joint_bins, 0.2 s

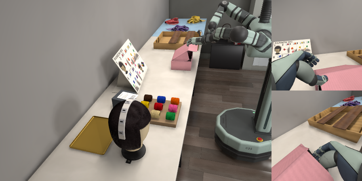R joints 122 28 47 119 53 39 84, 565 -147 107, 64 54 -55, 44 -84 -32, 5, tips 14 29 105, 18 46 105, 3 47 106, -10 44 102. L joints 127 51 59 131 27 37 3, 516 78 226, 35 -69 -63, -94 -26 -23, 46, tips 12 -10 104, 18 -68 105, 4 -68 105, -11 -71 102. Torso joints 642. Base. Camera 377 1671 769, 32 -80 -51, -94 -33 -8

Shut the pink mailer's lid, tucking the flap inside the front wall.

128 128 128 128 128 128 128 0 128 128 128 128 128 128 128 128 128 128 128 128 127 104 129 129 130 151 122 162 128 129 128 128 127 128 128 127 128 128 127 128 128 128 128 128
